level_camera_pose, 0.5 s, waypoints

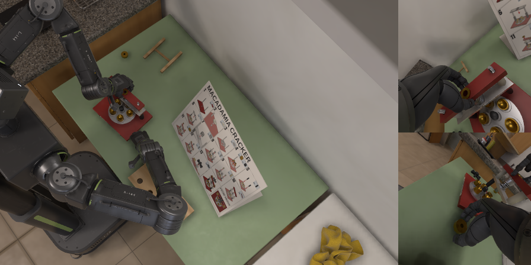R -171 1532 469, 0 100 1, -52 0 85, 39, tips 12 12 105, 20 64 106, 5 63 105, -8 34 56, -18 33 50. L -216 1401 640, -1 100 3, -67 2 -74, 25, tips 12 -19 104, 19 -56 105, 5 -57 106, -9 -36 47, -18 -35 42. Base. Camera 1550, 4 94 33, 100 -4 0
R457883367500600501448500585039t500500500i500500500m500500500r500500500l500500500 L446850410499600503433502426025t500500500i500500500m500500500r500500500l500500500 B500500500

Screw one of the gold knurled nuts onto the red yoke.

R457884367500600500449500586010t500508500i500488500m500489500l500500499 L446850410498600503433501426010t503477492i499512496m499511496
